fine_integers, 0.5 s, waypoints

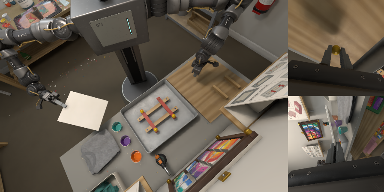R 384 -450 199, 63 71 -31, -14 -29 -95, 3. L 346 437 97, 0 0 -100, 72 -70 0, 23. Base. Camera 757 89 915, -39 -4 -92, 22 97 -14
38431,-45006,19908,-18315,6055,-5499,296,34593,43731,9738,-28909,-12235,-13,2269,0,0,0

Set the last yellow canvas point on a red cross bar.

38384,-44985,19985,-18268,6043,-5504,20,39605,24674,11474,-30350,-7955,-9,0,0,0,0
